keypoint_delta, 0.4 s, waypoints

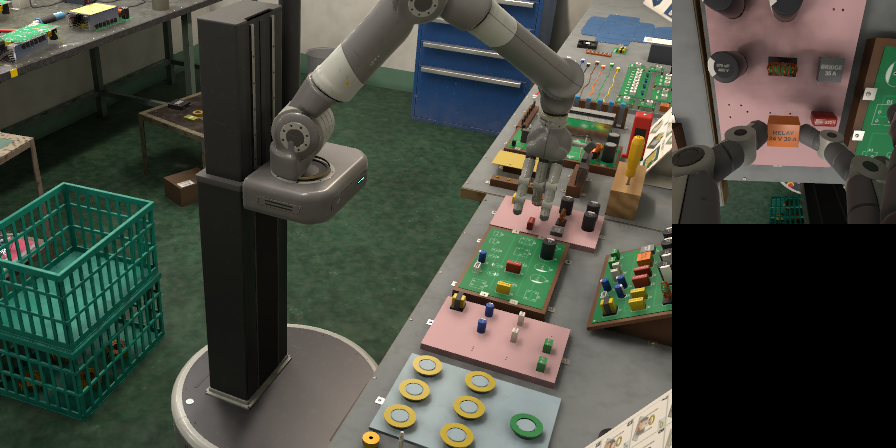R 512 800 1594, 0 100 -1, -41 -1 -91, 27, tips 0 -27 176, 30 106 171, 0 23 178, -30 106 170. Base. Camera 881, 2 49 87, 100 -3 0

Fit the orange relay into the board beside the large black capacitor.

R460490410494500487506500513t500508498i500493503m500487496r500491505 B500500500
